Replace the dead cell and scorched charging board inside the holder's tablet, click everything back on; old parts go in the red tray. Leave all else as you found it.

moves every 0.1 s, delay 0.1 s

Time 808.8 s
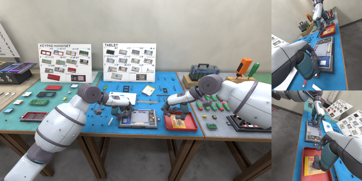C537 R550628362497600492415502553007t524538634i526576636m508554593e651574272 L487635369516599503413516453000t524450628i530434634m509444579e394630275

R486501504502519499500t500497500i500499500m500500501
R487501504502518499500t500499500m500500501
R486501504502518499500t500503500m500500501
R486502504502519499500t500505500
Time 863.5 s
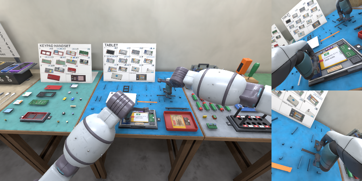C537 R557635418496600506520495598003t524541633i527575635m509554593e627563301 L491635368500600505507505400000t524451632i529436633m509445586e415639275

L501501499m500500496
L501497499e498496504
L501492499m500499497
L500489500
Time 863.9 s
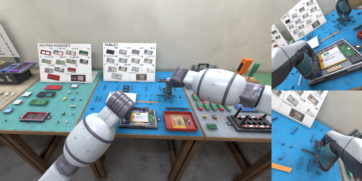C537 R557635418496600506520495598003t524541633i527575635m509554593e627563300 L491634367500600504506504400000t524451633i529436635m509446580e414638276

L500489500
L500494500
hold
hold
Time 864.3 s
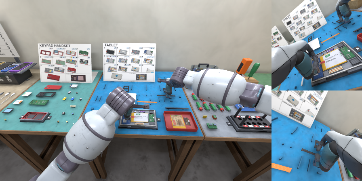C537 R557635418496600506520495598003t524541633i527575635m509554593e627563301 L491631367500600505506505400000t524451633i529436635m509445579e415637278

L500505500t501497499i500503499m500499498
L500509500t501500500i500501500m500500501
L500509500m500501503
L500507500t500500499i500500499m500501505
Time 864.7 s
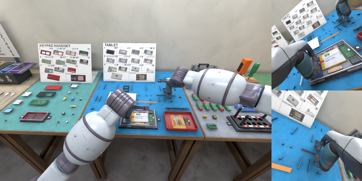C537 R557635418496600506520495598003t524541633i527575635m509554593e627563300 L491633367500600504506504400000t524452633i528435635m509445580e415638276

L500506500t500499499m500501504
L500506500m500500503
L500506500i500501500m500500502
L500507500t500498499i500502500m500500502
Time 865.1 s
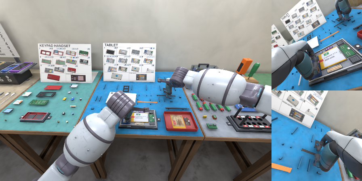C537 R557635418496600506520495598003t524541633i527575635m509554593e627563301 L491635367500600505506505400000t524452632i528435634m509445584e415639276

L500509500t501496499i501504500m501500500
L500511500t501495498i501504499m500500497
L500513499t501495499i500504500
L500515499t501495499m500500496
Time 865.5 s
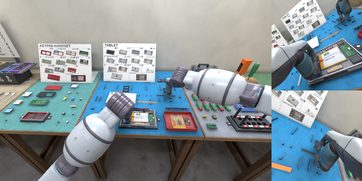C537 R557635418496600506520495598003t524541633i527575635m509554593e627564301 L491635368500600505507505400000t524451631i529436633m509445583e414639275

Li500504500m500499497
L500513499
L500508499
L500501499m500500499
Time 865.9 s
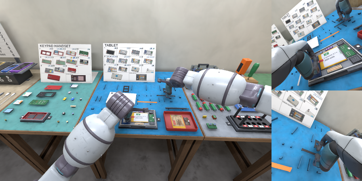C537 R557635418496600506520495598003t524541633i527575635m509554593e627564301 L491635368501600505507505400000t524451631i528436633m509444579e414639275

L500496499
L500492499
L500489500
L500489500
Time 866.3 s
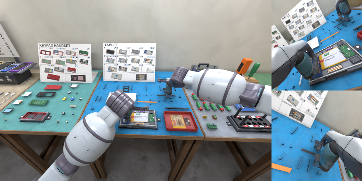C537 R557635418496600506520495598003t524541633i527575635m509554593e627563301 L491632367500600505506505400000t524451633i528436635m509444579e415638276

L500494500e498496505
L500498500
hold
Lt501497499i500503499m500499498
